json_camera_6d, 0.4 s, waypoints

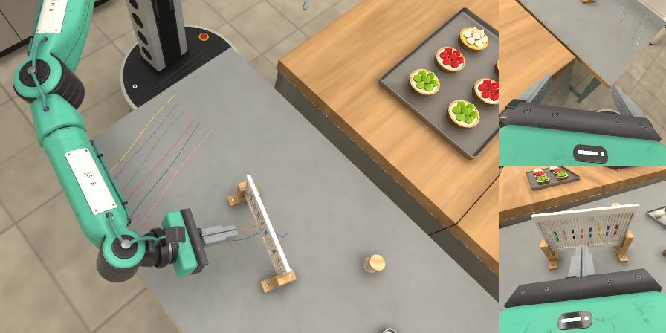R -40 130 720, 84 -9 54, 37 83 -43, 1. L 85 -428 938, -22 93 31, -98 -22 -3, 110. Camera 828, 7 -38 -92
{"right": {"position": [-0.040, 0.130, 0.720], "rotation": [0.411, -0.556, -0.722, 0.366, 0.826, -0.428], "gripper": 0.001}, "left": {"position": [0.085, -0.428, 0.938], "rotation": [-0.044, 0.306, -0.951, -0.975, -0.220, -0.025], "gripper": 0.110}}

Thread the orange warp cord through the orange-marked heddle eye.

{"right": {"position": [-0.027, 0.126, 0.721], "rotation": [0.411, -0.556, -0.722, 0.365, 0.826, -0.429], "gripper": 0.005}, "left": {"position": [0.085, -0.427, 0.938], "rotation": [-0.044, 0.304, -0.952, -0.975, -0.219, -0.025], "gripper": 0.110}}
